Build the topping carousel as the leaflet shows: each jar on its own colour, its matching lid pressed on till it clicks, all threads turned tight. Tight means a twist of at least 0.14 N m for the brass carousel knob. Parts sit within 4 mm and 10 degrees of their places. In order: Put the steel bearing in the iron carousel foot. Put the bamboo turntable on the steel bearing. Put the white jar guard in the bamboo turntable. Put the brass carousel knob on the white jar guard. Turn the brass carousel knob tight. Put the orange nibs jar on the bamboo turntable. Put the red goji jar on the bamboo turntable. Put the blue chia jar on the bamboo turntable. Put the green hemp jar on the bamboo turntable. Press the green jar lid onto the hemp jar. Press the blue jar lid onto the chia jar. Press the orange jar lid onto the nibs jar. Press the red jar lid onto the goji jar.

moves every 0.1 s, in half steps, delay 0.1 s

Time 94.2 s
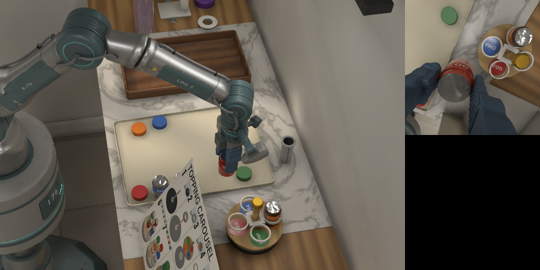C549 R532840520499600500536500407045e444741533

R529490411498514499500
R525514422498512499500
R517538445498508499500
R509554467499504498500
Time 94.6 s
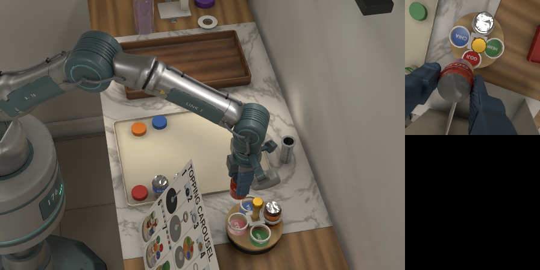C549 R538840502499600500527501404045e449749523

R502560486
R499558498
R498556501500500500500
R498552501
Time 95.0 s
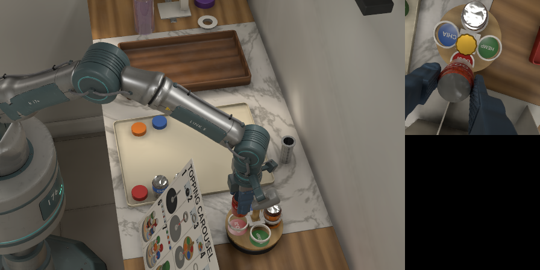C549 R540855498500600500526500403045e454756520

R498542501
R498530501
hold
R498502501
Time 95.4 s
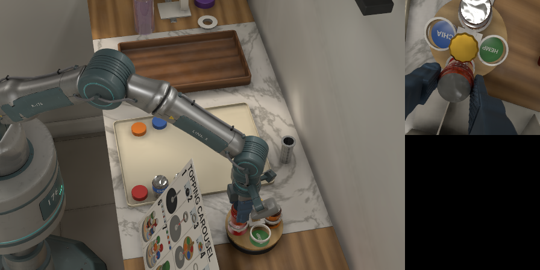C549 R540863498499600500526500403045e456758520

R498496501
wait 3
R498496501
R497498503
hold
